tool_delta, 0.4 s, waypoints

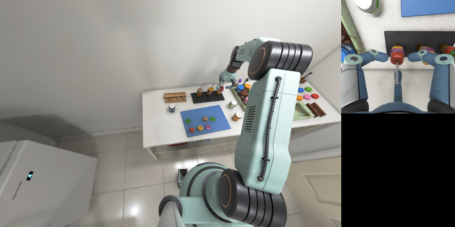R 371 623 573, 1 100 1, -93 0 38, 47, tips 0 -32 133, 27 16 133, -27 16 133. Base. Camera 731, 0 87 49, 100 0 0

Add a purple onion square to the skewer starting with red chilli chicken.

R532501434500500487501t500500501i500500500m500500500
